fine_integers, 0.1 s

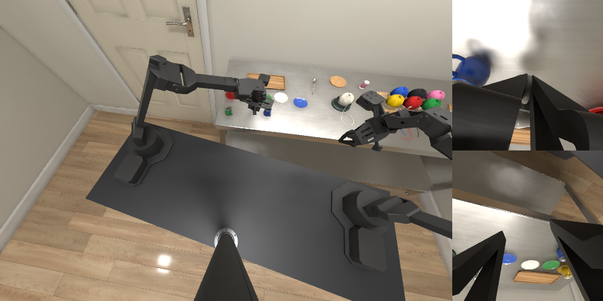R 249 -307 195, 24 23 -94, -70 71 0, 42. L 396 41 63, 34 -2 -94, 9 100 1, 4. Camera -148 19 665, 41 13 -90, 31 -95 0
24856,-30668,19498,-10725,26058,1816,4195,39550,4058,6279,1310,27874,-23,400

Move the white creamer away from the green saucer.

24858,-30669,19498,-10722,26036,1818,4195,36810,2729,7449,2754,27818,-315,0
